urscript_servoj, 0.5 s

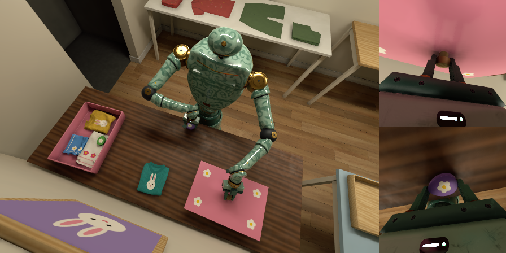R joints 81 22 -103 120 96 -99 126, 328 -47 33, 0 0 -100, 10 -100 0, 69. L joints 69 40 -62 71 62 -76 -110, 689 359 93, 55 17 -82, -30 95 0, 31. Torso joints 310. Base. Camera 827 116 1124, -40 -14 -90, -41 91 5
servoj([1.4113, 0.3783, -1.7950, 2.0869, 1.6782, -1.7205, 2.1997]) # right
rq_move(95) # right
servoj([1.1992, 0.6937, -1.0778, 1.2320, 1.0846, -1.3350, -1.9152]) # left
rq_move(183) # left
set_torso([0.310])
set_base([0.000, 0.000, 0.0000])

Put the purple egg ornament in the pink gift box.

servoj([1.5001, 0.4000, -1.7682, 2.1371, 1.7839, -1.7435, 2.2155]) # right
rq_move(103) # right
servoj([1.1731, 0.8493, -1.0595, 1.5460, 1.1806, -1.4541, -1.8493]) # left
rq_move(206) # left
set_base([0.000, 0.000, -0.0002])
